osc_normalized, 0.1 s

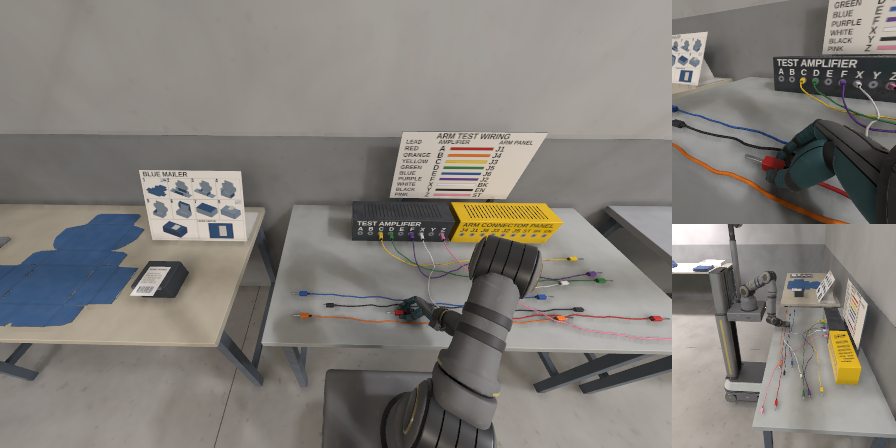R 376 -47 12, 0 71 -71, 100 0 0, 7, tips 13 26 105, 13 54 106, 6 36 62. Base. Camera 21 160 760, 71 2 -70, 3 -100 0

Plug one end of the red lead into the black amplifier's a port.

[0.000, 0.000, 0.000, 0.000, 0.000, 0.000, 1.00, 0.000, 0.010, 0.000, 0.003, -0.010, 0.000, 0.000, 0.000, 0.000, 0.000, 0.000, 0.000]
